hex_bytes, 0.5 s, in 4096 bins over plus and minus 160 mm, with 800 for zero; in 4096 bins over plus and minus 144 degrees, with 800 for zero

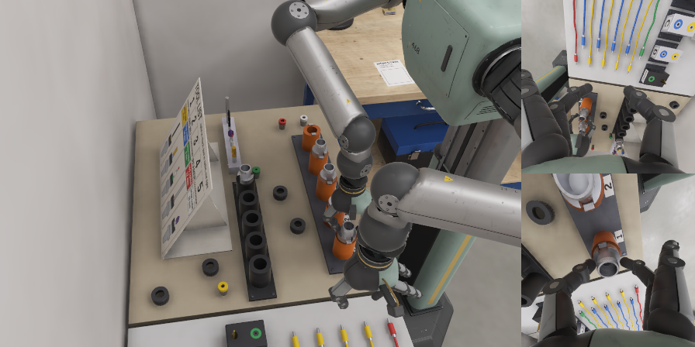R 226 971 696, 8 100 -2, 99 -9 -6, 35, tips 0 -28 144, 23 84 143, 0 26 146, -23 81 144. L 193 817 422, 1 100 1, -97 1 -24, 46, tips 0 33 145, 23 -102 129, 0 -31 146, -23 -102 129. Base. Camera 1951, 1 74 67, 100 -1 0

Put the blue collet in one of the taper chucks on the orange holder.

A0F6174CC7FF8057B6AD680082E8088008877988007D48048008A178F800800800800800800A23800800800800800800800800800800800800800800800
